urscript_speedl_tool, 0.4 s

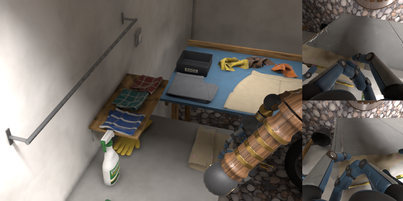R 426 1291 1385, -43 90 -3, -80 -40 -45, 90, tips 0 -20 177, -25 0 112, 0 90 179, 17 0 145. L 356 1299 1201, -35 89 29, 47 44 -76, 82, tips 0 12 177, -26 0 110, 0 -90 179, 17 0 141. Base. Camera 2206, -1 59 81, 100 1 0

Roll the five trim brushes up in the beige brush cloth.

speedl(in_tool([0.004, 0.008, -0.012, 0.02, 0.05, -0.09]), a=5) # right
rq_move(138) # right
set_thumb([0.000, 0.000, 0.000]) # right
set_index([0.000, 0.000, 0.000]) # right
set_middle([0.000, 0.000, 0.000]) # right
set_ring([0.000, 0.000, 0.000]) # right
speedl(in_tool([-0.008, 0.003, -0.011, -0.05, 0.02, -0.23]), a=5) # left
rq_move(148) # left
set_thumb([0.000, 0.000, 0.000]) # left
set_index([0.000, 0.000, 0.000]) # left
set_middle([0.000, 0.000, 0.000]) # left
set_ring([0.000, 0.000, 0.000]) # left
set_base([0.000, 0.000, 0.000])
